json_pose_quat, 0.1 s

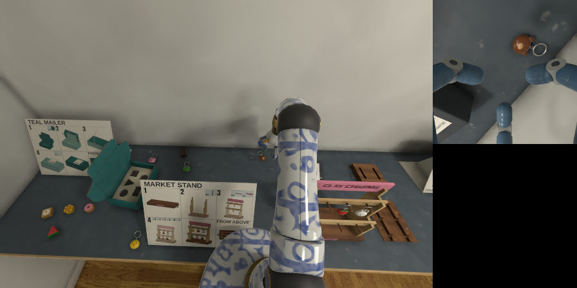R 635 -106 884, 9 -3 -100, 100 0 9, 48, tips 0 -32 132, 28 16 132, -27 15 133. Base. Head 2 48. Camera 19 153 1608, 67 2 -74, 4 -100 0
{"arm": {"position": [0.635, -0.106, 0.884], "rotation": [0.041, 0.705, 0.708, 0.022], "gripper": 0.048, "thumb": [0.000, -0.032, 0.132], "index": [0.028, 0.016, 0.132], "middle": [-0.027, 0.015, 0.133]}, "base": [0.000, 0.000, 0.000], "head": [0.035, 0.839]}

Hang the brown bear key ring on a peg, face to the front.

{"arm": {"position": [0.658, -0.085, 0.851], "rotation": [0.031, 0.680, 0.733, 0.008], "gripper": 0.047, "index": [0.028, 0.015, 0.132]}}
